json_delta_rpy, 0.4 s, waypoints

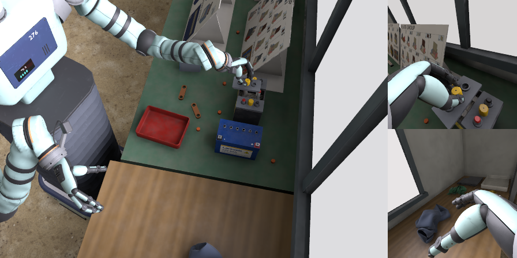R 489 -218 347, 69 40 -61, 52 -86 2, 81, tips 13 -10 103, 18 89 104, 3 90 105. L 625 371 186, 54 -7 -84, -14 -99 0, 13, tips 13 -26 104, 20 -51 105, 6 -52 105. Base. Camera 811 -365 1153, -23 43 -87, 87 49 2

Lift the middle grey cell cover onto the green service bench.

{"right": {"position": {"x": -0.5, "y": -0.6, "z": 0.2}, "rotation": {"roll": 0.0, "pitch": -0.1, "yaw": 0.0}}, "left": {"position": {"x": -83.9, "y": -16.2, "z": -24.9}, "rotation": {"roll": 0.1, "pitch": 0.2, "yaw": 0.1}, "grip": 0.00, "thumb": {"thumb_x": 1.0, "thumb_y": -13.0, "thumb_z": -4.0}, "index": {"index_x": -1.1, "index_y": 7.2, "index_z": -1.8}, "middle": {"middle_x": -0.7, "middle_y": 7.1, "middle_z": -2.8}}, "base": {"forward": 0.0, "left": -0.1, "turn_left": 0.0}}
